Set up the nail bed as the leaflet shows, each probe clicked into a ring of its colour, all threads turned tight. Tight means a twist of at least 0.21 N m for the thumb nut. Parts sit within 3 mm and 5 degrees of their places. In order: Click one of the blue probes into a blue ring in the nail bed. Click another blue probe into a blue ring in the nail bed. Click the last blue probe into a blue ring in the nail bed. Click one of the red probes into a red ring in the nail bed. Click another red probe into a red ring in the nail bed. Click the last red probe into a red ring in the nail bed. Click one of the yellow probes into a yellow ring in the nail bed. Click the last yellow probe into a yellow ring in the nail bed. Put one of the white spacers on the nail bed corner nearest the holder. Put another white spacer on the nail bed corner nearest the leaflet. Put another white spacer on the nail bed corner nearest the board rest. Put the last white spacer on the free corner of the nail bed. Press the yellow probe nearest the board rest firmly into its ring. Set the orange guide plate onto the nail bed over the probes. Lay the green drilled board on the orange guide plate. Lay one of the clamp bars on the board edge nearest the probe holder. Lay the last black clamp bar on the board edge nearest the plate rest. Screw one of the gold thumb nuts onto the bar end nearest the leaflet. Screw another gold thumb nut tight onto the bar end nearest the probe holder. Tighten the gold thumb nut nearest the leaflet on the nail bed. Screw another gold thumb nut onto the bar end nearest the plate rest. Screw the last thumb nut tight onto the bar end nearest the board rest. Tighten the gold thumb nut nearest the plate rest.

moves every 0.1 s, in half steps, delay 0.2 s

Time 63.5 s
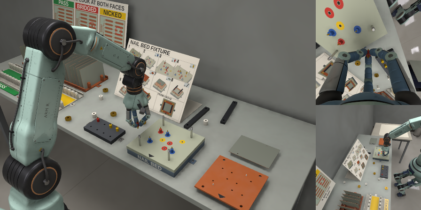C534 R475687492499600500402499517007t500488646i510505646m490506646e428574438

R584504440
R566518452
R540538473
R515544490t500508496i490494494m510494494
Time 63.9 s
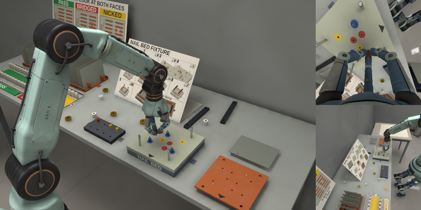C534 R493686478499600500402499517007t500488646i510506646m490506646e435576436

R504534499500498498500t500506497i492495495m508495495
R500522500
hold
hold
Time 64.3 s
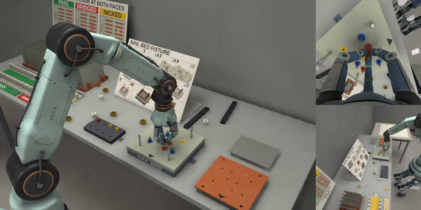C534 R499694474500600500401500517007t500488646i510506646m490506646e440579438

hold
hold
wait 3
R498506500498500498500t500510495i488493493m512493493
R498510500i487492492m513492492
